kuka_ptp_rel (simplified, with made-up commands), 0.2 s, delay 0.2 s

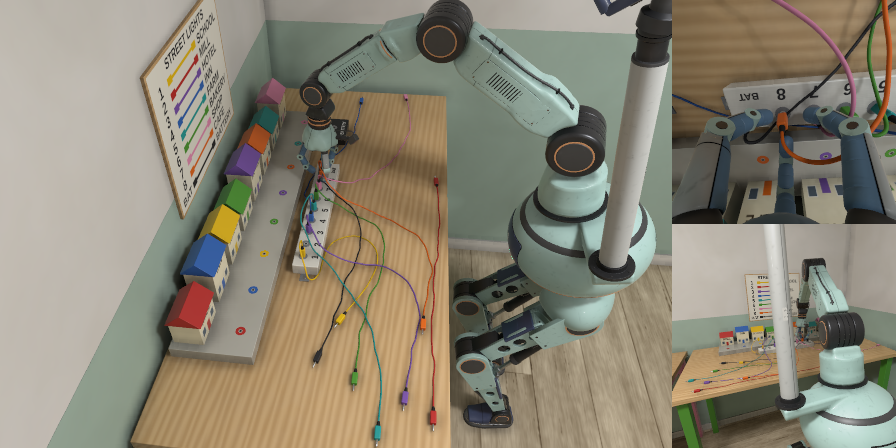R joints 12 40 80 3 50 -70, 554 -127 824, 1 0 -100, 57 82 1, 35, tips 0 -23 146, 26 19 147, -18 14 143. Torso joints 211. Base. Camera 329 1078 1790, 11 -71 -69, -99 -13 -2

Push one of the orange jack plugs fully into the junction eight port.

PTP_REL {A1 0.04, A2 0.23, A3 -0.33, A4 0.03, A5 0.17, A6 -0.05}
GRIP(32.2)
SET_thumb({thumb_x 0.0, thumb_y -0.2, thumb_z 1.2})
SET_index({index_x -4.7, index_y -2.8, index_z -0.7})
SET_middle({middle_x 19.3, middle_y -5.9, middle_z -2.3})
